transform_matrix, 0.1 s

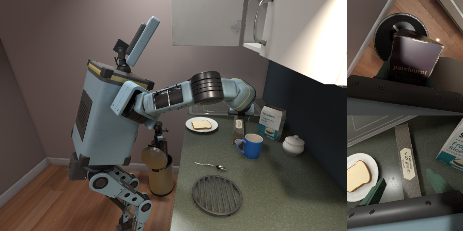R 577 -380 1029, 46 41 -79, 66 -75 0, 94. L 434 307 515, 2 -1 -100, -23 -97 1, 49. Camera -198 -950 1475, 48 77 -42, 84 -54 -2
right matrix: 0.591 0.663 0.459 0.577 0.522 -0.749 0.409 -0.380 0.615 -0.002 -0.789 1.029; gripper: 0.094
left matrix: 0.973 -0.229 0.017 0.434 -0.229 -0.973 -0.012 0.307 0.019 0.008 -1.000 0.515; gripper: 0.049

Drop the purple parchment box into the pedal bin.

right matrix: 0.603 0.644 0.471 0.581 0.505 -0.765 0.399 -0.385 0.617 -0.003 -0.787 1.026
left matrix: 0.982 -0.188 0.002 0.433 -0.188 -0.982 -0.005 0.311 0.003 0.005 -1.000 0.499; gripper: 0.046
